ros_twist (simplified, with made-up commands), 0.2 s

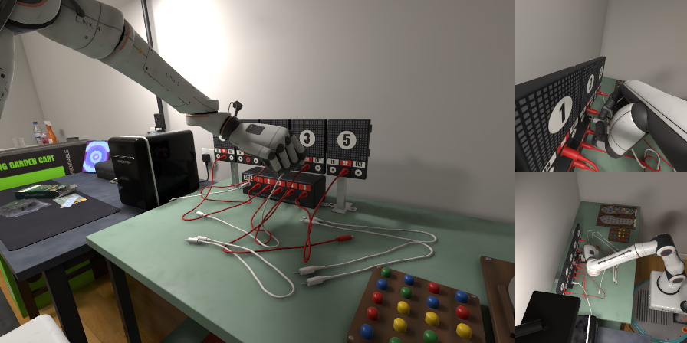R 714 -63 899, 47 -23 -85, -2 -97 25, 0, tips 25 52 155, 26 78 157, 9 64 91, -14 61 81, -31 59 73. Base. Camera 125 -385 1097, 77 58 -28, 59 -81 -6

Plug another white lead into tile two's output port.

twist: {linear: {x: 0.033, y: 0.020, z: -0.004}, angular: {x: 0.12, y: 0.12, z: -0.03}}
gripper: {position: 0.000}
thumb: {thumb_x: 0.000, thumb_y: 0.000, thumb_z: 0.000}
index: {index_x: 0.000, index_y: 0.000, index_z: 0.000}
middle: {middle_x: 0.000, middle_y: 0.000, middle_z: 0.000}
ring: {ring_x: 0.000, ring_y: 0.000, ring_z: 0.000}
little: {little_x: 0.000, little_y: 0.000, little_z: 0.000}
cmd_vel: {linear: {x: 0.000, y: 0.000}, angular: {z: 0.00}}
